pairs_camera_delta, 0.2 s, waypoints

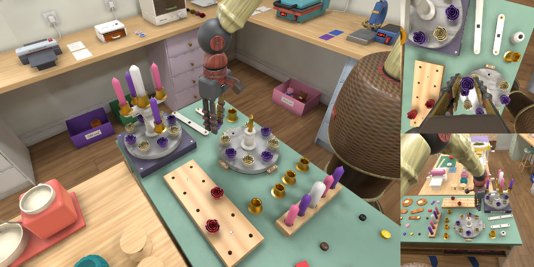R 50 -34 751, 6 72 70, 64 -56 53, 34. Camera 639, -7 -71 -70

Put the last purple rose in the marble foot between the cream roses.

position x=+39 y=-13 z=+35 rotation rx=+0.3 ry=+0.3 rz=-0.3 grip=-6
